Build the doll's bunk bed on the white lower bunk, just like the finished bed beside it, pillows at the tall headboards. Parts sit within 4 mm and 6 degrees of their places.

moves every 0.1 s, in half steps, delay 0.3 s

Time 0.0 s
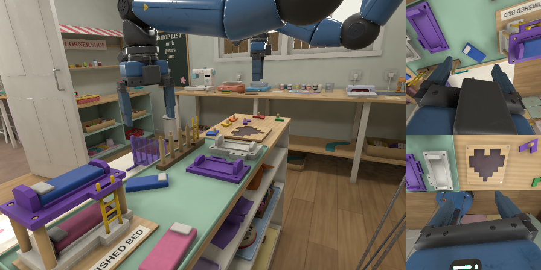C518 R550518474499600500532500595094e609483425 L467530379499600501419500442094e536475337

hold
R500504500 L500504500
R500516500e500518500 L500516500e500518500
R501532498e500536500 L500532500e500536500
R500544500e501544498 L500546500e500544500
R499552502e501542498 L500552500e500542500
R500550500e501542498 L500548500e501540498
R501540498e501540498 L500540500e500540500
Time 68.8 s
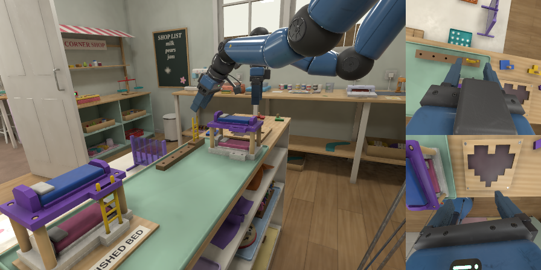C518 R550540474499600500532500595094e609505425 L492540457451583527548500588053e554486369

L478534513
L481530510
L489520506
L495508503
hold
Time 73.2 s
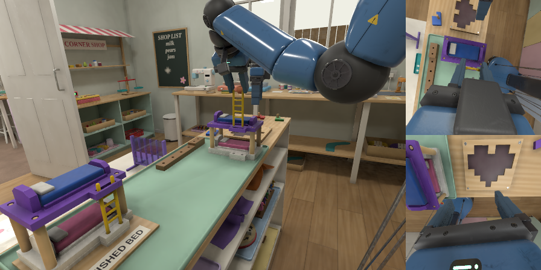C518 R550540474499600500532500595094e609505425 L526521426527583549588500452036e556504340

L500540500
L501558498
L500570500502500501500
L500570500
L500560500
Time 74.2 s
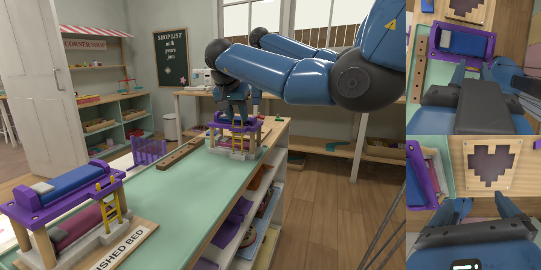C518 R550540474499600500532500595094e609505425 L526545426527583549588500452036e560507335

L500502500
hold
hold
hold
hold
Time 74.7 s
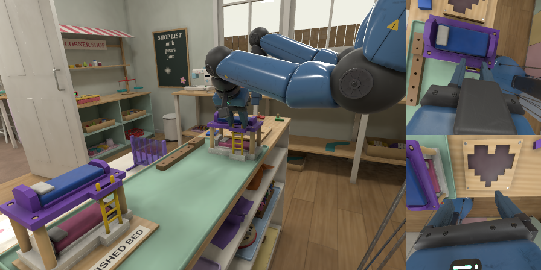C518 R550540474499600500532500595094e609505425 L526548426527583549588500452036e560507335

L500500500500500500514
hold
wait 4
L500496497
L498488496
L495480490
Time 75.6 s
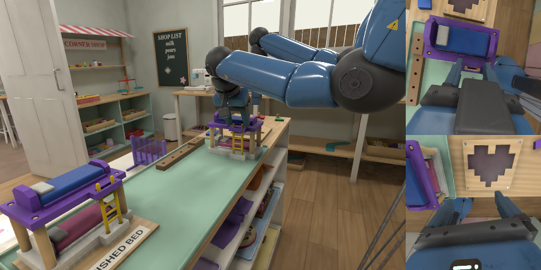C518 R550540474499600500532500595094e609505425 L526548426527583549588500452050e560507335

L490466481
L485458469
L473460448
L462470431500500500540
L460480426500500500540
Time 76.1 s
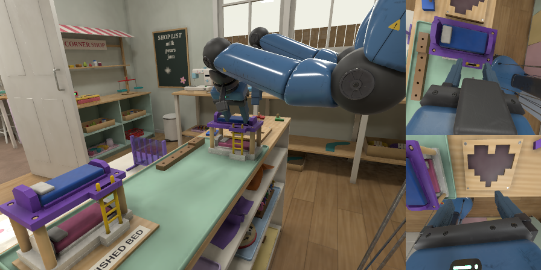C518 R550540474499600500532500595094e609505425 L523541422526583549588500452050e559508334

L467488434498500499540
L477494454498500499540
L487496473500502500540
L494498489500502500529
hold
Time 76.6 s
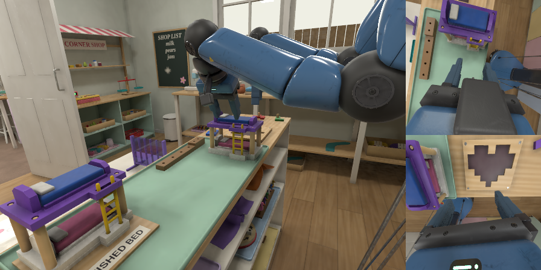C518 R550540473499600500532500595094e609505425 L514535405527583549588500452065e558509327

L500500500
hold
hold
hold
hold
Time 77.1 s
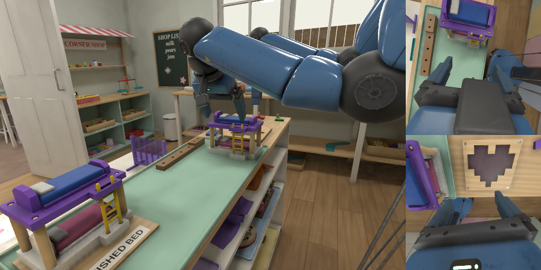C518 R550540474499600500532500595094e609505425 L513535403527583549588500452094e558509327

hold
hold
hold
hold
hold
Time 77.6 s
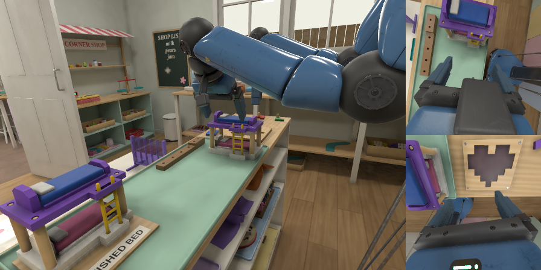C518 R550540474499600500532500595094e609505425 L513535403527583549588500452094e558509327

done
